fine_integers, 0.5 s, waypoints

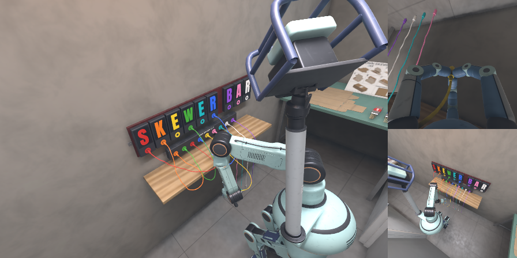R 356 81 573, 60 -38 -70, 66 73 17, 6, tips 0 -12 132, 8 5 131, -11 7 132. Base. Camera -203 681 1661, 68 -47 -56, -62 -78 -10
35584,8137,57297,9223,21662,-1578,626,0,-1155,13247,752,492,13134,-1076,702,13248,0,0,0

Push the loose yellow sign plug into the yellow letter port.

34064,11760,67344,11927,18802,815,1345,0,906,11494,-1635,-933,10533,1518,-906,10428,24,3,2
